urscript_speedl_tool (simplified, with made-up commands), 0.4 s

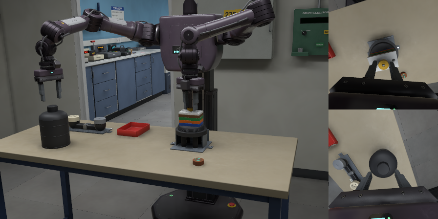R -495 287 1518, 0 100 -1, -68 0 -74, 65. L 98 332 1444, 0 100 0, 75 0 -66, 36. Base. Camera 501, -1 23 97, 100 3 0

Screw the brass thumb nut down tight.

right: speedl(in_tool([0.000, 0.000, 0.000, 0.00, 0.00, 0.00]), a=5)
right: rq_move(103)
left: speedl(in_tool([0.001, 0.001, 0.000, 0.00, 0.01, -0.03]), a=5)
left: rq_move(220)
set_base([0.000, 0.000, 0.000])
